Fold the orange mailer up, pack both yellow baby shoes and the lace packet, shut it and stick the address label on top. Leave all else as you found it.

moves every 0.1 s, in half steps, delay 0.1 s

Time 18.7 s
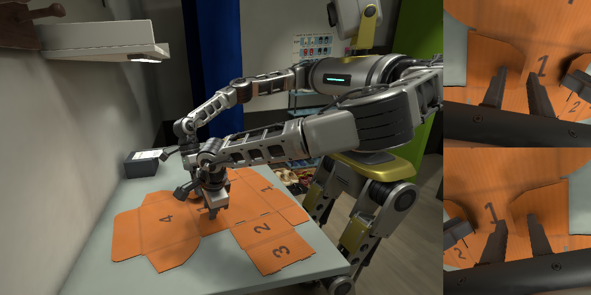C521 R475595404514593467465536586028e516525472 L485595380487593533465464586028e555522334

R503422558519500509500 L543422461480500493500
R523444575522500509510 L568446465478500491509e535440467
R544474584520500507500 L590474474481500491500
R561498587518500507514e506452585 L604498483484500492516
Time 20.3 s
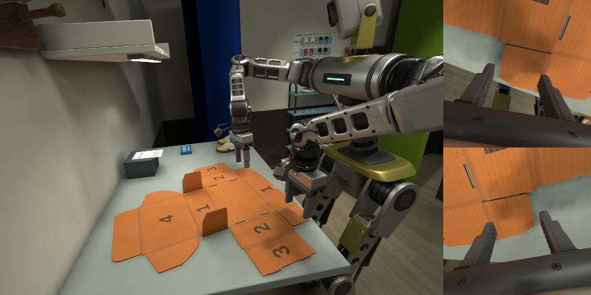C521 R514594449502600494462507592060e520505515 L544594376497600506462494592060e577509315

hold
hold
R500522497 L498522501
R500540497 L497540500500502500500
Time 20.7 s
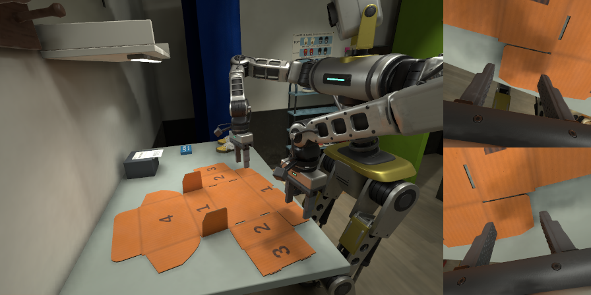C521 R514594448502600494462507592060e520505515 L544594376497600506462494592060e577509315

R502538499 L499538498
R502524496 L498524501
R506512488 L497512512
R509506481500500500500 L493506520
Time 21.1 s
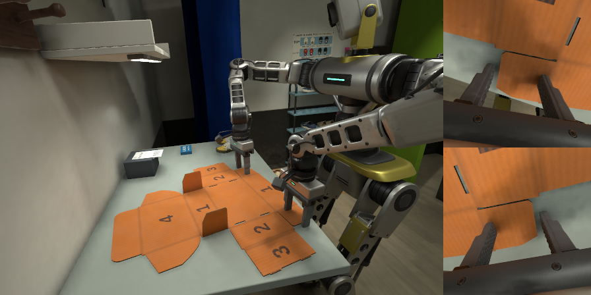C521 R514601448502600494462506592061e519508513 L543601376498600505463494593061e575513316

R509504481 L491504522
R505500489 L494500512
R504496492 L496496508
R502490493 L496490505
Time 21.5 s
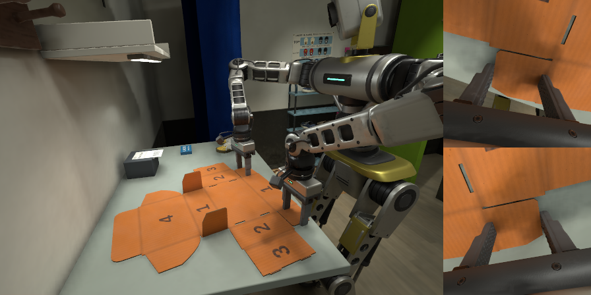C521 R515601446502600496463504593061e518508510 L543601377499600504462496593061e572513318

R504478492493500498500 L496478508507500502500
R505470489490500497500 L495468511511500505500
R505462486482500493500 L495462514519500509500
R507460482475498489500 L492460516525500511500e543488478
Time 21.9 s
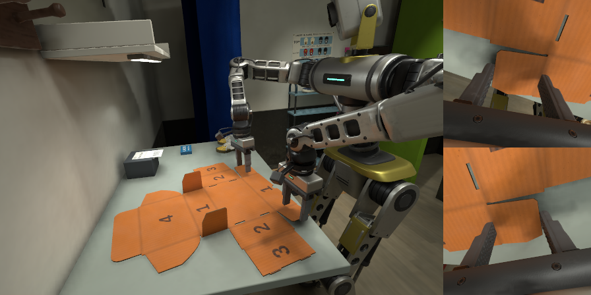C521 R515596446503600492463508593061e519507512 L543596378497600508462492592061e575512316

R507464482472498489500 L493462518525500511500e545492477
R509470481475500489491 L491470519525500511491e543502478
R513478473477500489500 L489478525524502509500
R518484460477498492486 L484482539524502509485
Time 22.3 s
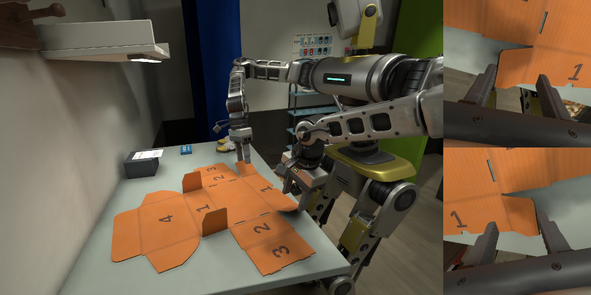C521 R515588444510597476464525590054e523507521 L542589380490597524463475589054e584510312

R523496451480498493500 L478494551520500507500
R526514441484498492487 L475512561516500505486
R529532434e476516453 L473532565
R526550441495500494500e474518445 L475550561
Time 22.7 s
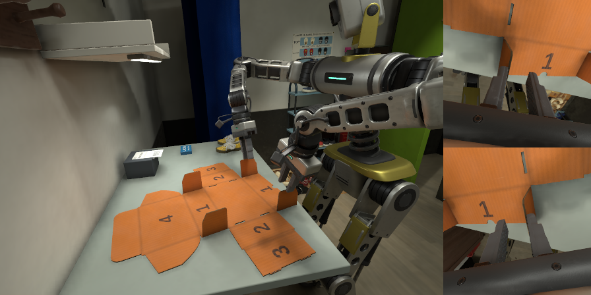C521 R519582435512593466464536586027e523507521 L538582389485593533465464586026e583509312

R520566453 L480564547
R516548454 L479546545
R516538468 L489538533
R512540479 L493542520
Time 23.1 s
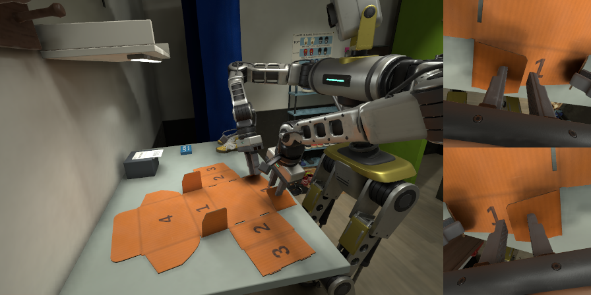C521 R523593424514593466465537586029e518511509 L534593400487593534465463586028e570515319

R503528490 L494530509e487512509
Le495502504
R500510497
R500506497 L500506503
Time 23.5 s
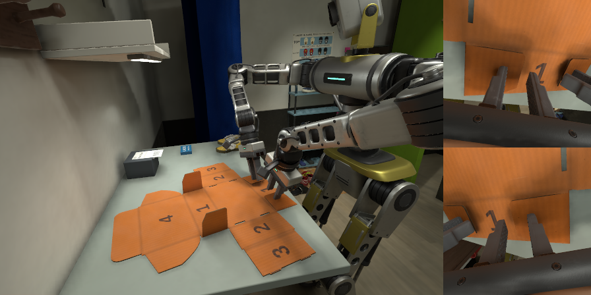C521 R524597423513593466465537586029e516513506 L533597401486593534465464586028e567517322

R498494501500500500500 L500494497
R496476508503500500500 L503476490499500498500
R489444523507500502500 L508444477493500498500
R484422536511500505500 L512420466489500495500e525440487
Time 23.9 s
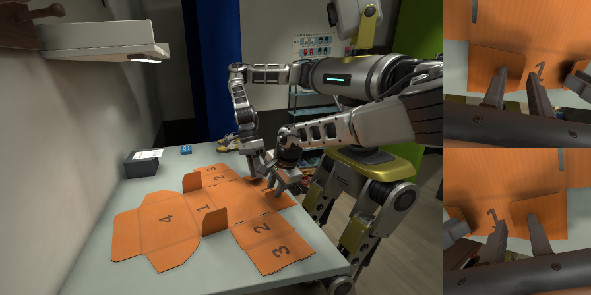C521 R524594424513594468465535587028e517512507 L534594399487594532464465587028e568516321

R474420546518498507500 L515420449482502493500
R461434556520500507505 L512436432480502493505
R443462564518500507500e519468529 L506462414481500491500
R431490568516500505513 L499488401484500492513
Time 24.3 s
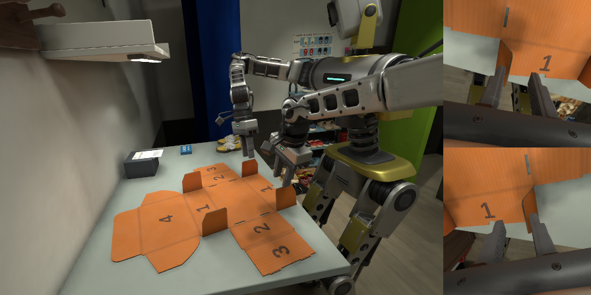C521 R517578435508597479464522590033e520502513 L536578387491597521464477590033e575505317

R422508567514500505500 L493506399487500492500
R420518564514500505511 L488518399488500494512
R420532556512500506500 L482532404488500497500e528510487
R420544546511500505507 L477544411490500497507e512514493
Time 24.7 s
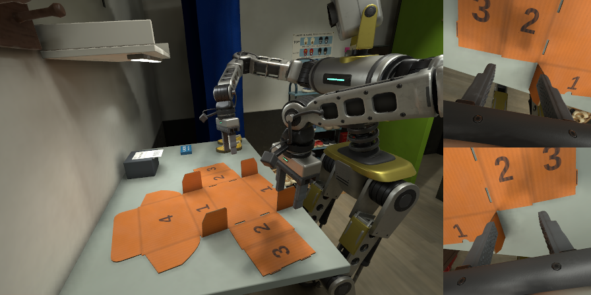C521 R500580449505599489463512592057e523501518 L534580366496599511463488592058e586506311

R423554537507500502500 L471554420493500498500e500518497
R430558526505500504506 L471558430493500498505
R447548519 L477546448
R464530512504500502500 L484530467497500500500
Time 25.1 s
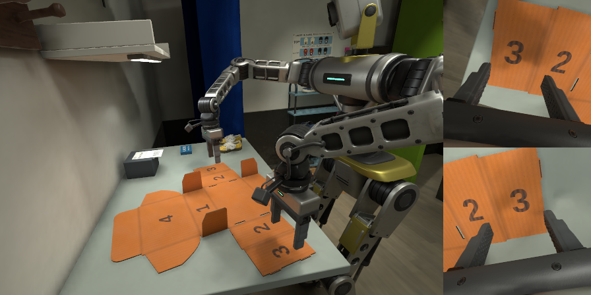C521 R485591457503600494463506592070e520507516 L529591349498600506463494593070e587509311

R482514506501500502500 L491514484
hold
hold
hold
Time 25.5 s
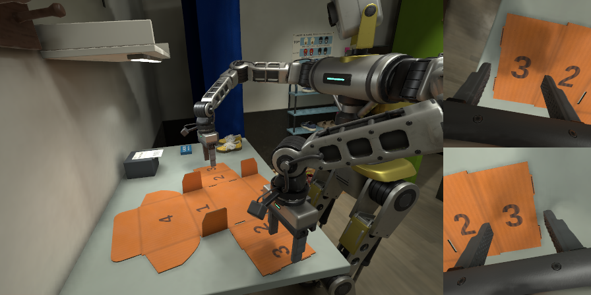C521 R481594458502600495462506593070e519510514 L527594346498600506463494593070e586511311

R500520497 L498520501
R500538497 L500540503
R502538499 L500540503
R500524497 L498524504
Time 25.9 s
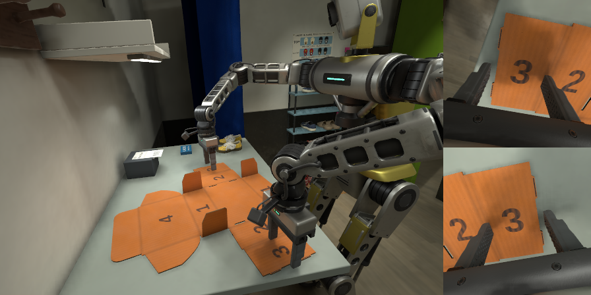C521 R481599458502600495463506593070e519512513 L527599346498600506463494593070e584512311

R506512488 L495510514
R509508478 L491508522500500500500
R509504478 L491504522
R505502486500500500500 L495502514503500500500
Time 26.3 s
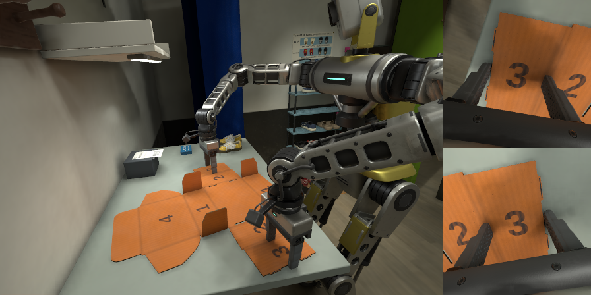C521 R482601456501600497463504593072e518513511 L526601348499600503462497593071e582513312

R505498489503498500500 L497498510499500498500
R505496489504498502500 L497494510493500498500
R505490489507500502500e496482481 L497490510490500497500
R506484488510500503500 L497484510492500496500e479482513
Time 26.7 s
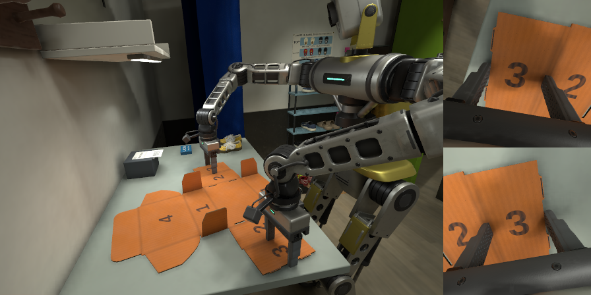C521 R482600456500600501463499593072e517512509 L526600348501600499462501593071e580513313

R507476485500498500500 L495476511500500500500
R507470485489498495500 L493470515511502505500
R507464485478500491500 L495464516522502509500
R507464482472500489495 L492462516527500513495
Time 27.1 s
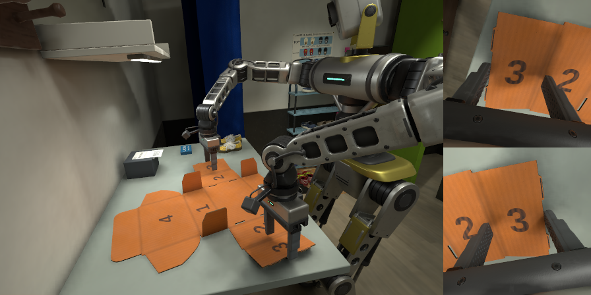C521 R482595455500600501463499593072e517509508 L526595349501600499462501593071e579510314

R509470481469500488500 L493468518529500513500
R511478477468498486488 L491476522532500514489
R513484471467498485500 L489484528535502514500
R520494456467498485492 L484492542535502514492
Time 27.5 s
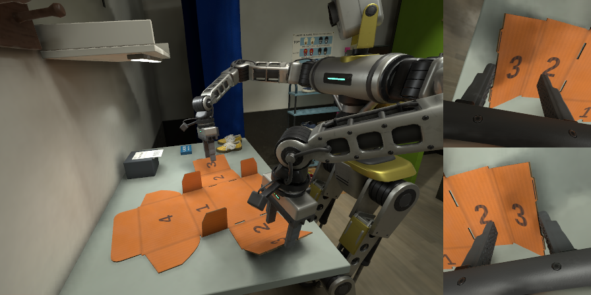C521 R483588454507598482464520591058e520509516 L525588350492598518462480591059e589511310

R522502449475498489500 L479500550525502511500
R524514445 L479510555516502505500
R524512445 L479510555
R523506446492498493500 L477504554
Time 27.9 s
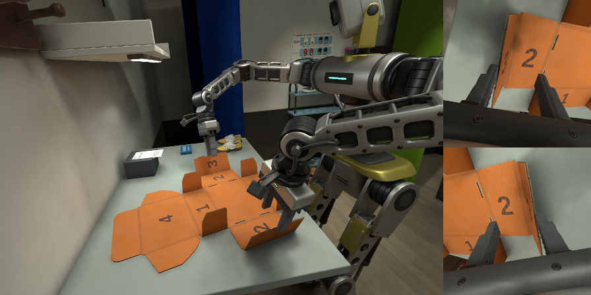C521 R485582447510595471464530588050e521510518 L522582357487595528464469588051e591511309

R523494446 L477494554e468494514
R524480445 L477480557e469482515
R529466434e491478467 L473466565
R534462425e488470454 L471460576
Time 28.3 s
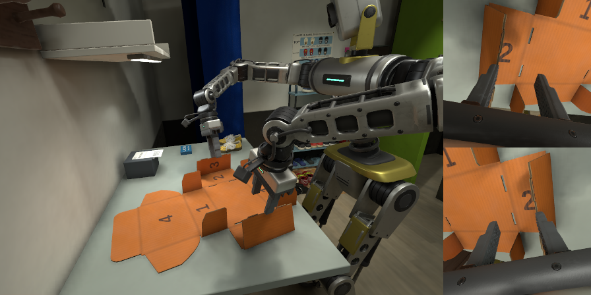C521 R490578436513594470465533588050e519509514 L518579368488594531464467587051e584509312

R534476418 L466476582
R532492422 L466492579
R513490463501500502500 L484490536497500500500
R493482515504500502500 L507482485494500499500
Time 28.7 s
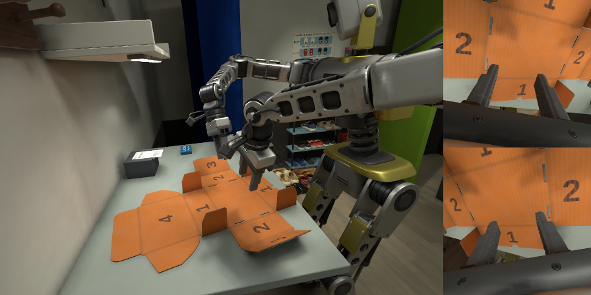C521 R497574420513594469465534587050e517505502 L511574384488594531465466587050e571505320

R479470550511500505500 L521470450490500497500
R475462561516500505500 L525462439485500493500
R473452562522500509500 L525452439478500491500
R485450553524506509500e516448505 L521450447475504489500
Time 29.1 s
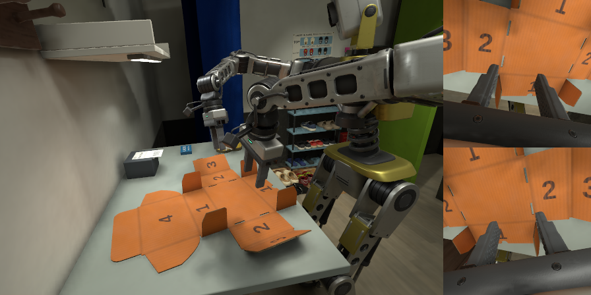C521 R492567430509597478464524590050e518500505 L515567374491597523464476590050e575502318

R529470523520534507500e519440499 L497468475478530494500
R577496493514564505500e520440493 L470490502484558499500
R599512479508578504500e523434478 L459502518490572500512
R604516476505582504500e523434461 L457502519491576502500
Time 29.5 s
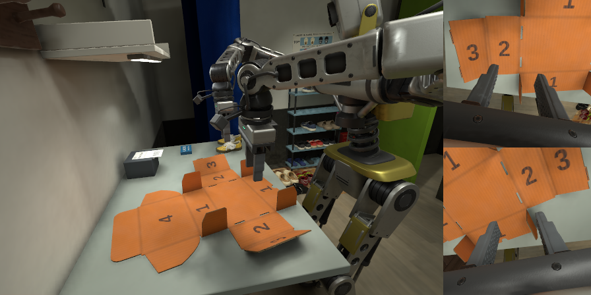C521 R502562433500599489493511599050e522489506 L513561370498599510490490599050e573497321

R606520469501584502496e520444446 L457504519490578503520
R605530458494580499500e515458432 L454510519490582503500
R604540449489574495496e514468421 L451520518491584504512
R595548443482562493500e512480415 L455536513492582503500
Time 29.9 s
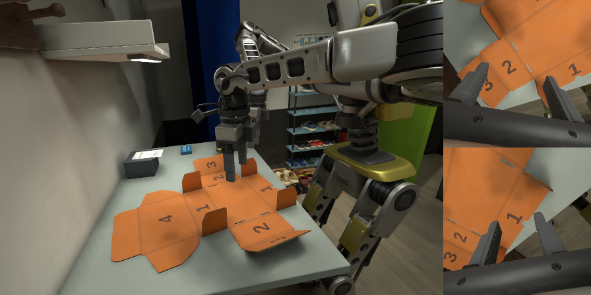C521 R524567425493599491549512586042e526476494 L503563375501600503548497588087e562498330

R584550438475552493500e523478403 L460550510495578504514
R575548440475546493500e533478396 L468560506497566502500
R570546444478542494500e523500406 L477564502498550501500
R567544449479540495500e490544433 L483568500498540501508
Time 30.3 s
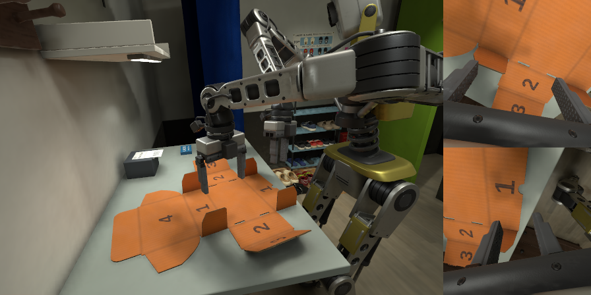C521 R542578413491597478578521560042e531471473 L495574376500600500586500552102e555505336

R566550441478540494500e471580437 L488578501501526502500
R564558428476538495500 L494588502501510502500
R549552432483528497500e484594435 L499576498
R525538449e487576462 L502554499
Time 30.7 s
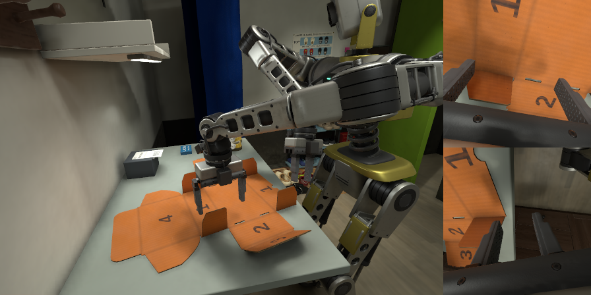C521 R556590399487593467591524533042e528485457 L493591377500600500593500537110e552514339

R505522474e489542488 L500528500
hold
R499502498
hold
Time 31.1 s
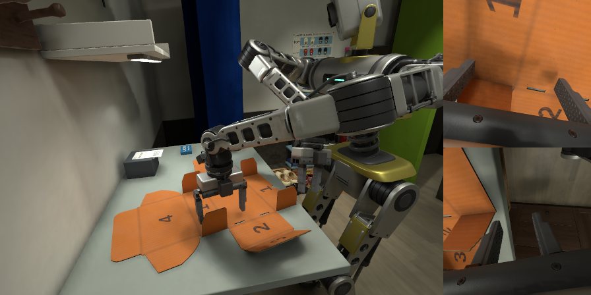C521 R558594394486593466592525530042e527496452 L493596376499600500593501538110e551518340

L500500500
R493508498e490516507 L500518500
R485518493e481536514 L498540501500502500500
R484518492e482534513 L498544501
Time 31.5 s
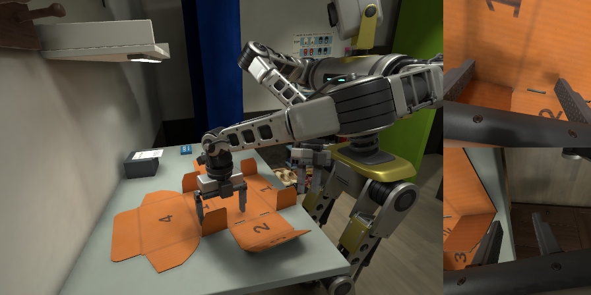C521 R557595394486593466592525530042e526497452 L494599376499600500593501538110e551519340

R489510495e492516506 L500530500
R489500495498502501500e500498500 L500530500
R482488493498502504500e501488504
R475476489495504511500e504482502
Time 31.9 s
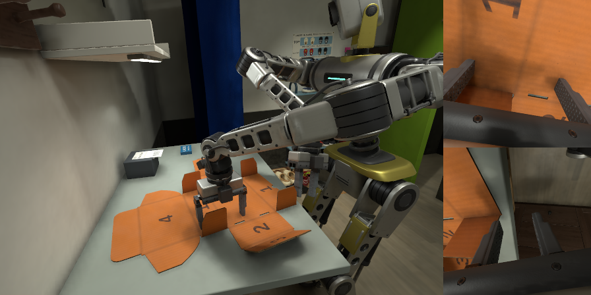C521 R555596392485592465592526529042e524501454 L493601376500600500593500537110e551521341

R465468486493506515500
R454466482491506519500
R443470477491508524500
R435478473490510527500
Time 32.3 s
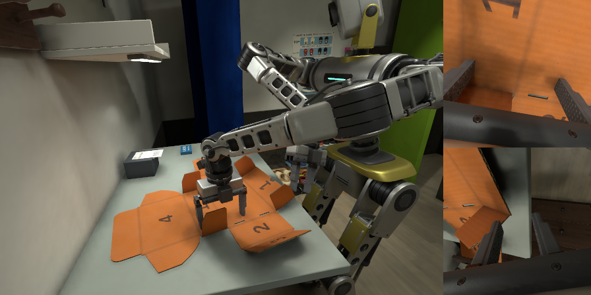C521 R549589390474588461589537525041e525498454 L493601376500600500593500537110e551521341

R430486472489510528500e500518493
R433488482489508518500e486522515
R438488501492504503485
R438498531496496481500
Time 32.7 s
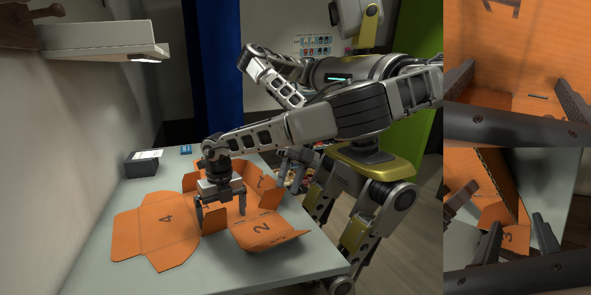C521 R537585386458580456583553516042e524499454 L493601376500600500593500537110e551521341

R438514558498488460500
R445520560498486457500e474488613 L502530499498500501500
R464516542498488464500e494478566
R473514527500488470500e502478533
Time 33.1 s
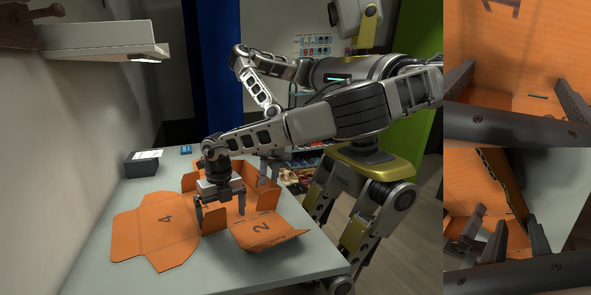C521 R527587396483586452592531523027e518497475 L493601377500600500593500538110e551521341

R475512523500488473500e500490530
R478512521501490474500e491518539
R488514514501488472500e481562556
R496514508503484470473e481586551
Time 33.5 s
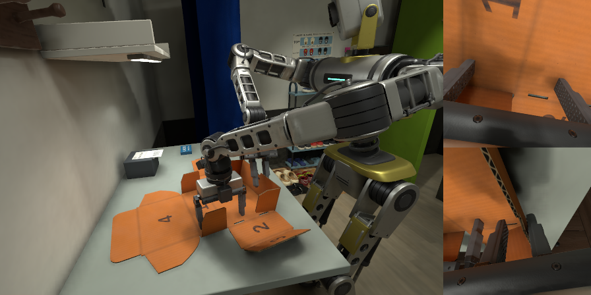C521 R524590401505588452594512531027e517496483 L493601377500600500593500538110e551521341

R496512505502488479500
R496506501
hold
hold
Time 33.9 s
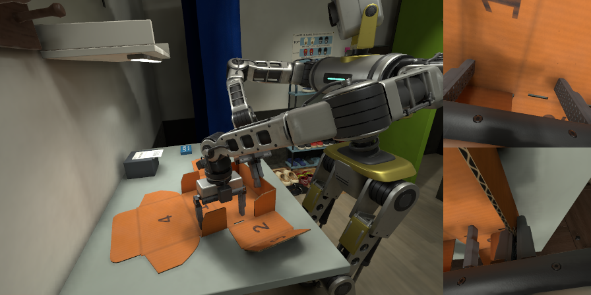C521 R524591402518587454593501538003e515508490 L493601377500600500593500538110e551521341

hold
L499504498498500501500
L492480493498498501500
Re500502500 L486464471500498500500e504476492
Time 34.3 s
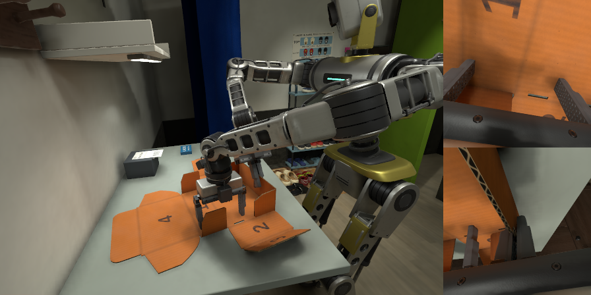C521 R523591402518587454593501538003e515508490 L493600377500600500592500538110e551521341

L485462452
L501476457
L518486477
L522484493
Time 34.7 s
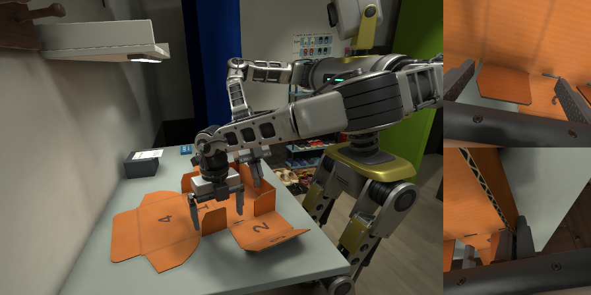C521 R523591402518587454593501538003e515508490 L492594369500600500592500539110e552517338

L518478501500500500492
L519468509
L525462514500500497475
L536466518
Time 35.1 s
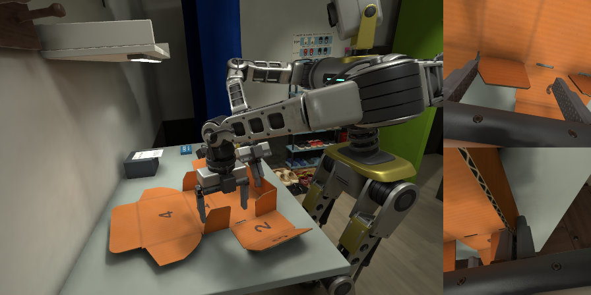C521 R524591402520587454592500539003e515508490 L495587369498600500592501539088e556513334

L548480522500500497485
L552494524e515486484
L553504525e512486489
L555514524
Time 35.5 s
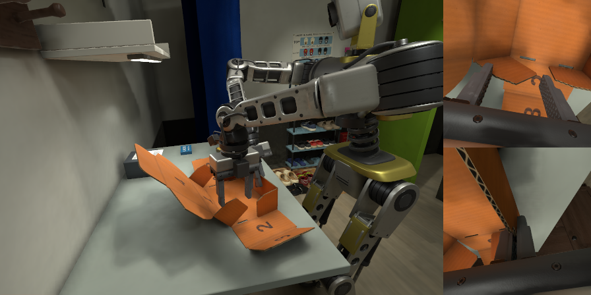C521 R525591402520587455592499540003e515509490 L504581373497600499592503539065e559509330

L554522523
L543530518
L528534511
L516532505
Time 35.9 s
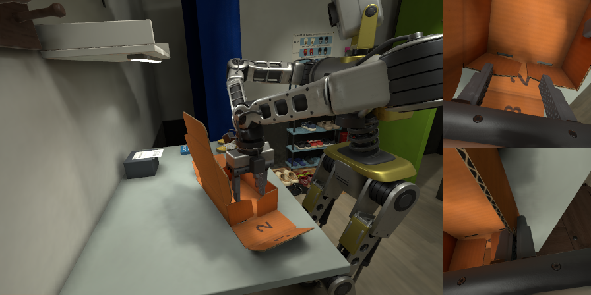C521 R524591402519587454592500539003e515508490 L513583377497600499592503539064e562507328

L508530501502500493500
L508530501
hold
hold
R497502500500500500500
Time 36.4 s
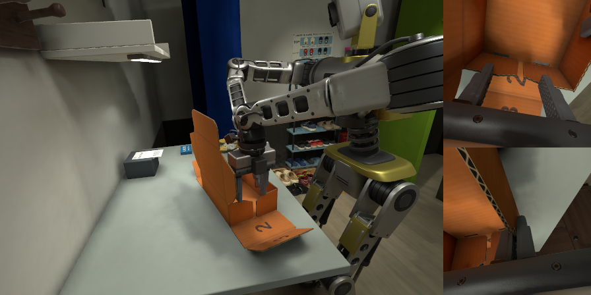C521 R524591402519587454592500539003e515508490 L513583378497600499592503539063e562507327

hold
hold
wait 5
R497502500500500500526
hold
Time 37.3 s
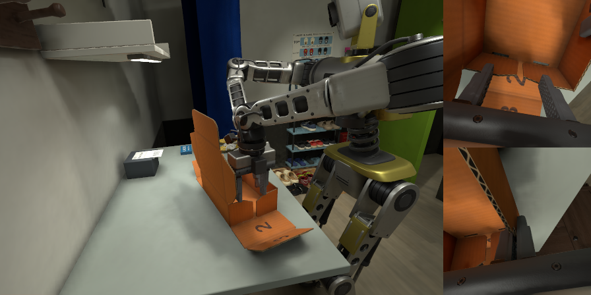C521 R525591402519587454592501539003e515508490 L513583378498600500592502539063e562507328

hold
hold
R498496501
R494484509500502497500
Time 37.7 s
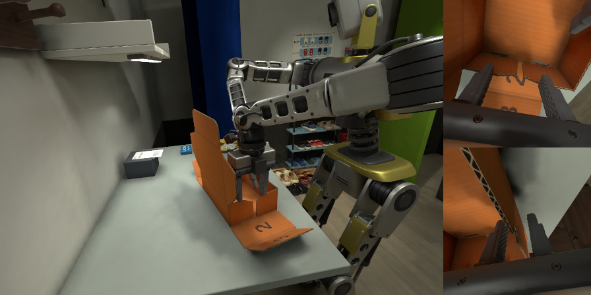C521 R524591402519587454592501539029e515508490 L514583378498600500592502539063e562507328

R487468519
R480444537501496502500
R471426551503484510500
R456432555504462529500
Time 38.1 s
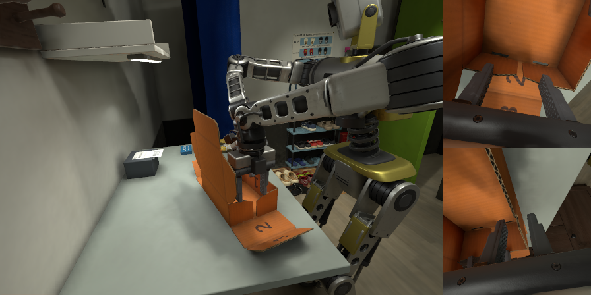C521 R521582408519587455591502541029e516505497 L514583378498600500592502539063e562508328

R442448553505442548494
R435462550507432557500e516464528
R434468546508430558495
R436470545509430560500
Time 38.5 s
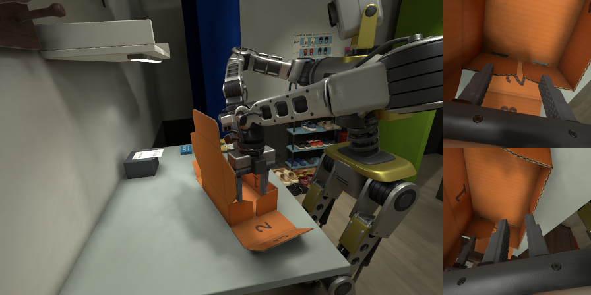C521 R510570420504593464561527575018e519497506 L514583378498600500592501539063e562507328

R436470545508430561496
R433470547507430560500
R431474548507432560496e526496555
R427486559507438554500e529506563
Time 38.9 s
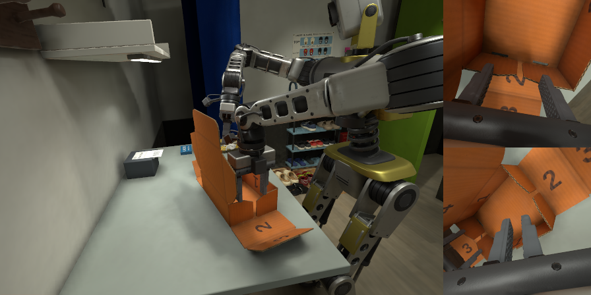C521 R496563430480591464500537593009e523494515 L514583378498600500592501539063e562507328

R426502569506448545500e531524569
R431526578505468526500e527534560
R439544582503486510500e523536548
R443552581
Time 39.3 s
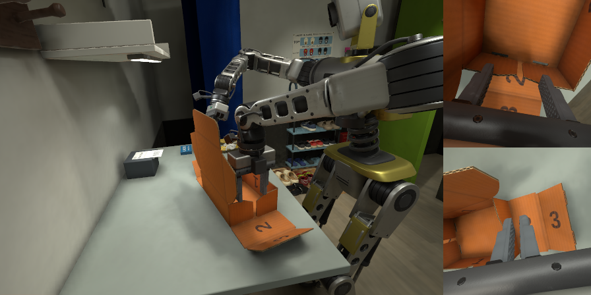C521 R481566446467585459462528588009e530498529 L514583378499600500592501539063e562508328

R446558579500500500503
R451570568500500500503
R462582553500500500495
R479596523
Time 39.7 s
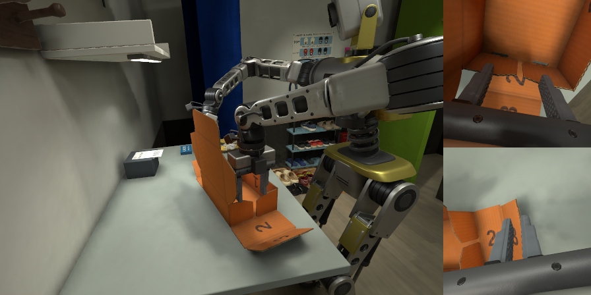C521 R471579462467585459461528588004e533506536 L514583378499600500592501539063e562508328

R498600491e479548481
R514574462496500498500e479536475
R523542446490502497500
R527514438488502494500
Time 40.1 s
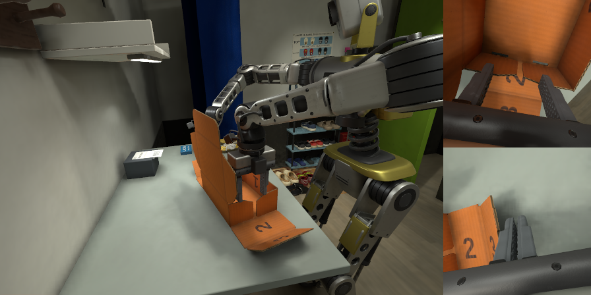C521 R471597459468584457461530587004e529515532 L514583378498600500592502539063e562507328

R525494439484500492500
R515462459473500487500
R509436476468500486537
R510426470485500493500
